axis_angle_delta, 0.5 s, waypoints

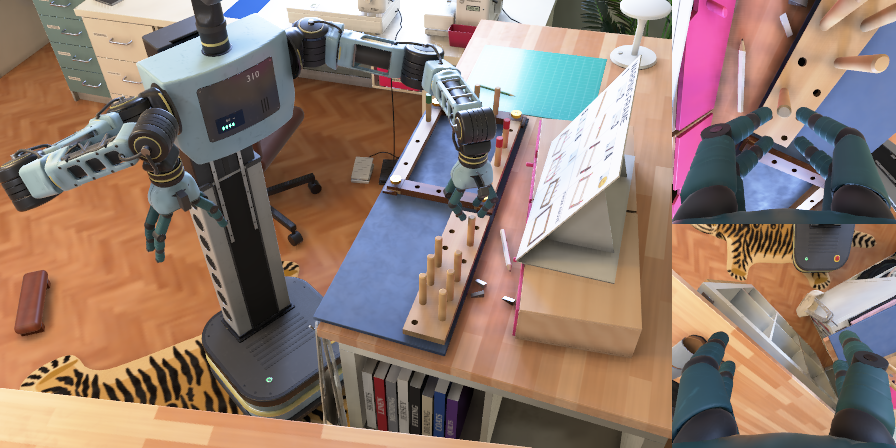R 401 -301 1218, 0 0 -100, 0 100 0, 112, tips 19 -66 131, 19 66 131, -19 66 131, -19 -66 131. L 580 264 1042, 0 0 -100, -51 -86 0, 24, tips 19 20 131, 19 -20 131, -19 -20 131, -19 20 131. Base. Camera 1310 -572 2049, -61 40 -69, 62 78 -9

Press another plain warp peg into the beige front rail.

right position: 0.0 0.0 0.0; rotation: -1.00 0.05 0.05 0.1; thumb: 0.0 0.0 0.0; index: 0.0 0.0 0.0; middle: 0.0 0.0 0.0; ring: 0.0 0.0 0.0
left position: 0.0 0.1 -1.3; gripper: 0.0; thumb: 0.0 -0.9 0.0; index: 0.0 0.9 0.0; middle: 0.0 0.8 0.0; ring: 0.0 -0.7 0.0
base: 0.0 0.0 0.0
